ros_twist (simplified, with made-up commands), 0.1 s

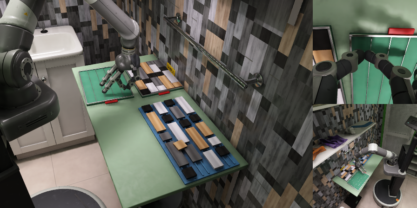R 548 31 60, -8 4 -100, -89 44 9, 0, tips 0 -12 176, 30 111 168, 0 8 178, -30 111 168. Base. Camera -162 -827 818, 58 53 -62, 70 -72 3

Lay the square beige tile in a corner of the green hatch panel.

twist: {linear: {x: -0.011, y: -0.043, z: 0.020}, angular: {x: 0.00, y: 0.00, z: 0.00}}
gripper: {position: 0.000}
thumb: {thumb_x: 0.000, thumb_y: -0.031, thumb_z: 0.001}
index: {index_x: 0.000, index_y: 0.018, index_z: -0.019}
middle: {middle_x: 0.000, middle_y: 0.027, middle_z: 0.004}
ring: {ring_x: 0.000, ring_y: 0.018, ring_z: -0.019}
cmd_vel: {linear: {x: 0.000, y: 0.000}, angular: {z: 0.00}}
